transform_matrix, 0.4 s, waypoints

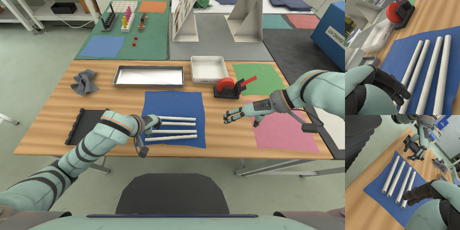R 339 -238 952, 0 0 -100, 17 98 0, 81, tips 13 -10 103, 18 89 104, 3 90 105. L 334 71 895, 0 1 -100, -83 56 1, 24, tips 13 -21 104, 18 -57 105, 3 -58 105. Base. Head 0 52. Camera 133 -1 1348, 51 0 -86, 0 -100 0
right matrix: -0.985 0.174 0.000 0.339 0.174 0.985 0.000 -0.238 0.000 0.000 -1.000 0.952; gripper: 0.081; thumb: 0.013 -0.010 0.103; index: 0.018 0.089 0.104; middle: 0.003 0.090 0.105
left matrix: -0.561 -0.828 -0.004 0.334 -0.828 0.561 0.005 0.071 -0.002 0.006 -1.000 0.895; gripper: 0.024; thumb: 0.013 -0.021 0.104; index: 0.018 -0.057 0.105; middle: 0.003 -0.058 0.105
base: 0.000 0.000 0.000
head: -0.001 0.900

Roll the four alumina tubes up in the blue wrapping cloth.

right matrix: -0.985 0.174 0.000 0.339 0.174 0.985 -0.001 -0.238 -0.001 -0.001 -1.000 0.952
left matrix: -0.708 -0.706 -0.009 0.337 -0.706 0.708 -0.002 0.093 0.008 0.005 -1.000 0.901
